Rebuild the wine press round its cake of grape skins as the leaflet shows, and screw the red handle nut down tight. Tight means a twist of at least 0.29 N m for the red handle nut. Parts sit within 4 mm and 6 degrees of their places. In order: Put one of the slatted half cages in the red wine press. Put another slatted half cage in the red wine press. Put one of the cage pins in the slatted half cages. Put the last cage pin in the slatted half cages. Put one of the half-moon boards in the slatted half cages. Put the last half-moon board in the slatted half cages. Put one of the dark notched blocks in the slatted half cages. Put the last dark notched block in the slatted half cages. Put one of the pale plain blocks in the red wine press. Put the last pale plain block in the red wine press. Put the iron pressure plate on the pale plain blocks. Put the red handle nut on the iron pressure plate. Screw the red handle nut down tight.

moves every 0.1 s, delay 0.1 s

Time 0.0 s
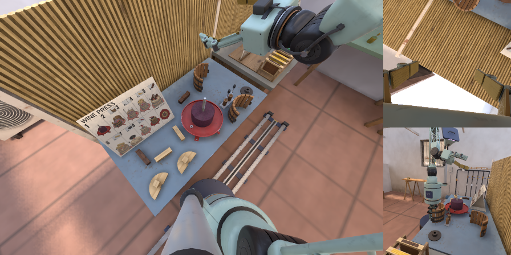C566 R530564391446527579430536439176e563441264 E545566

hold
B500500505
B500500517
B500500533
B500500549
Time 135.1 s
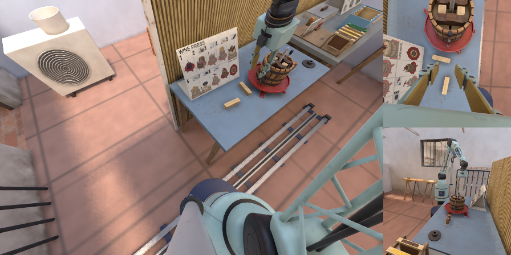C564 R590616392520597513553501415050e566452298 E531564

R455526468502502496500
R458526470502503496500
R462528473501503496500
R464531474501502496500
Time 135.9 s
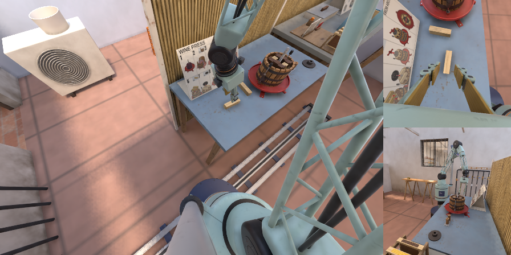C564 R558642369535592519548500412050e537457306 E531564

R498513497
hold
R500501500
hold
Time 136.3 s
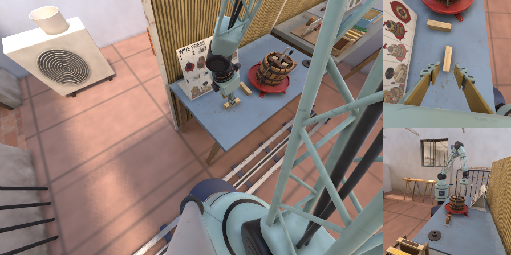C564 R557646369534592519548500412050e537459308 E531564

hold
hold
R501505500
R502512501
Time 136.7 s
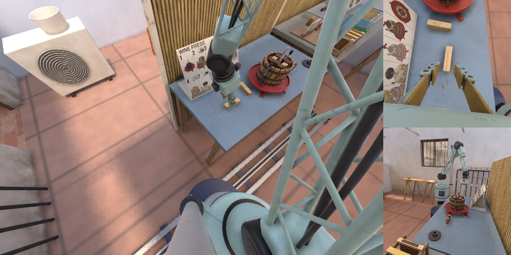C564 R557647369534592518548500412050e537460309 E531564

R504519502
R505522503501499499500
R505522503
R504521502
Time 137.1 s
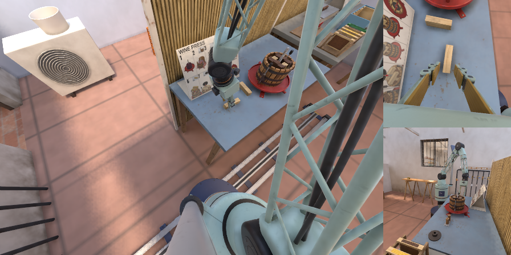C564 R559656370535592519548500412050e537466317 E531564

R503515502
R501510501
R500504501
hold
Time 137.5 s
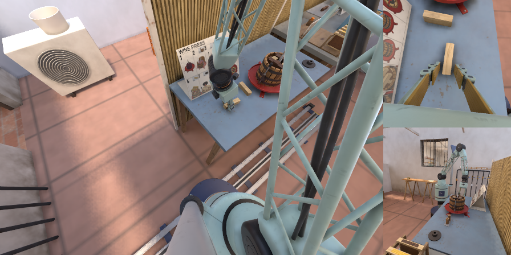C564 R560660370535592519548500412050e537469322 E531564

R500500500
R500500500500500500466
hold
hold
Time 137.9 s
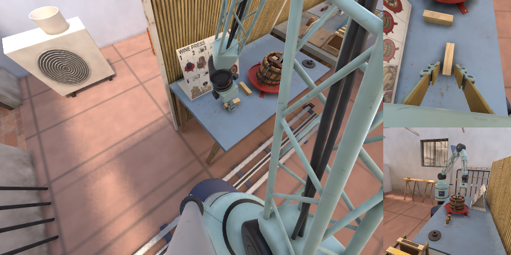C564 R560660370535592519548500412045e537469322 E531564

hold
hold
hold
hold
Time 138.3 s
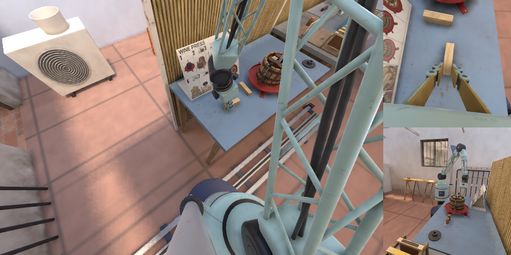C564 R560660370535592519548500412027e537470322 E531564

hold
R500492500
R501482500
R505466502
R511455506
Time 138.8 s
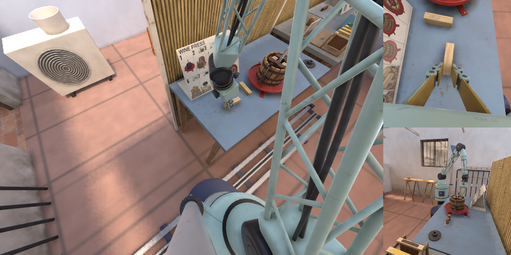C564 R560655370535592520548501412027e538464315 E531564

R519447510499499500500
R526447514
R531448518
R535450520500499499500
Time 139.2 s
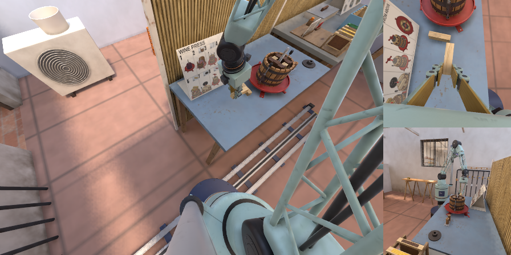C564 R569633375533592519550501413027e548452298 E531564

R538453521500498498500
R540455522501498498500
R542458524501498498500
R544461525
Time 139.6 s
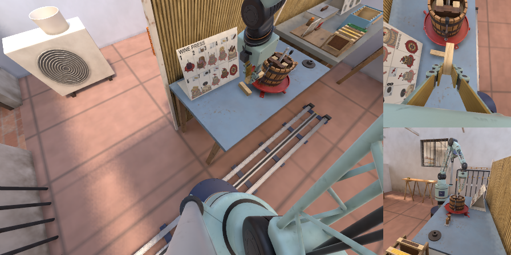C564 R585613384532593520552500415027e558446288 E531564

R546465526501499498500
R548468527501498498500
R551472528501497498500
R552477529
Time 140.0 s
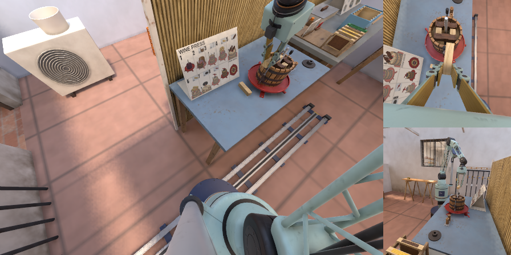C564 R605598396531593521555500416027e567446288 E531564

R554488530502498497500
R553501530502498497500
R546519525502498497500
R534534519
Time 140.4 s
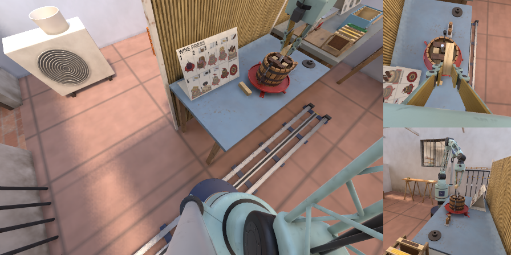C564 R627595408530593521558500418027e577453297 E531564

R520538511502499497500
R509534505
R502524501
R499517500
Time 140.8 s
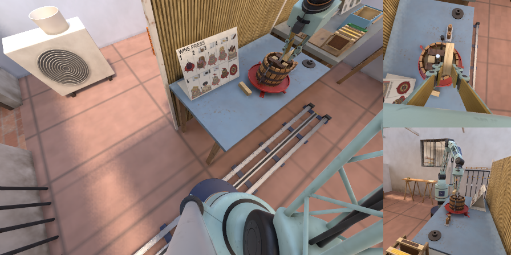C564 R635609413531592522559500419027e582458306 E531564

R499508499
hold
hold
hold
